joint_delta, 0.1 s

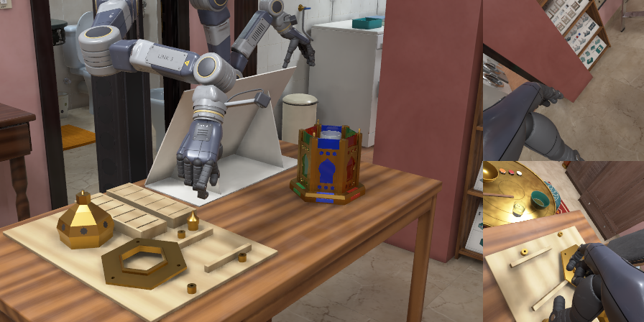R joints 50 75 -82 47 42 -74 73, 597 -535 113, -3 6 -100, 33 -94 -7, 28, tips 16 17 106, 16 76 107, 6 44 74, -10 40 66, -21 39 60. L joints 80 20 -11 119 9 -102 -3, 243 548 171, 0 0 -100, -50 -86 0, 96, tips 15 12 123, 21 -106 124, 4 -106 125, -13 -107 122, -28 -104 102. Torso joints 608. Base. Camera 1216 -1415 553, -50 80 -33, 85 53 1

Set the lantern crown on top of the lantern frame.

R566487494483525552432501t500500500i500500500m500500501r500500500l500500500 L500499499500499501500500
